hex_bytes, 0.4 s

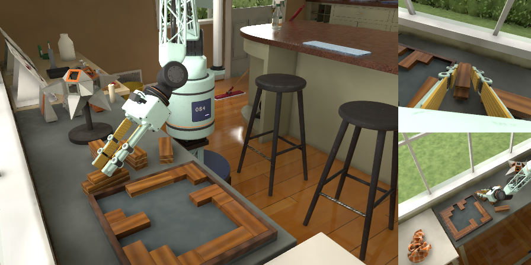R -284 504 832, -57 60 -56, -70 0 72, 43. Base. Camera 581, -1 44 90, 100 2 0

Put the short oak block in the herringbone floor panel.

9117457DD9236C767CCDF800800800
